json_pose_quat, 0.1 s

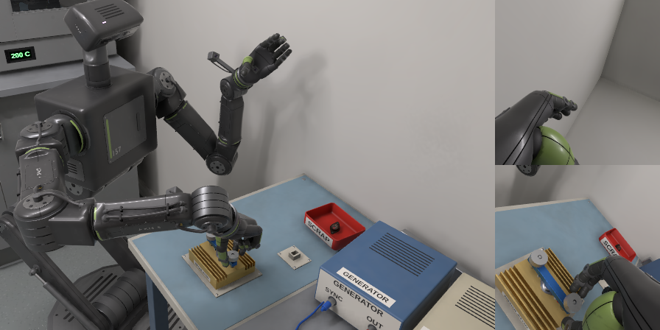R 533 -200 70, -1 0 -100, 12 99 0, 33, tips 15 22 124, 23 70 125, 7 71 125, -10 40 66, -22 40 59. L 418 143 393, 45 -83 33, -49 -53 -70, 96, tips 15 12 123, 21 -106 124, 4 -106 125, -13 -107 122, -28 -104 102. Base. Camera 861 -874 756, -35 78 -52, 90 44 5
{"right": {"position": [0.533, -0.200, 0.070], "rotation": [0.003, -0.060, -0.998, 0.001], "gripper": 0.033, "thumb": [0.015, 0.022, 0.124], "index": [0.023, 0.070, 0.125], "middle": [0.007, 0.071, 0.125], "ring": [-0.010, 0.040, 0.066], "little": [-0.022, 0.040, 0.059]}, "left": {"position": [0.418, 0.143, 0.393], "rotation": [0.103, 0.336, -0.474, 0.807], "gripper": 0.096, "thumb": [0.015, 0.012, 0.123], "index": [0.021, -0.106, 0.124], "middle": [0.004, -0.106, 0.125], "ring": [-0.013, -0.107, 0.122], "little": [-0.028, -0.104, 0.102]}, "base": [0.000, 0.000, 0.000]}

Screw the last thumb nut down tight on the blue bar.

{"right": {"position": [0.534, -0.199, 0.071], "rotation": [-0.001, 0.166, -0.986, 0.001], "gripper": 0.026, "thumb": [0.015, 0.026, 0.124], "index": [0.023, 0.067, 0.125], "middle": [0.007, 0.067, 0.125], "little": [-0.021, 0.040, 0.059]}, "left": {"position": [0.418, 0.144, 0.393], "rotation": [0.103, 0.336, -0.473, 0.808]}}
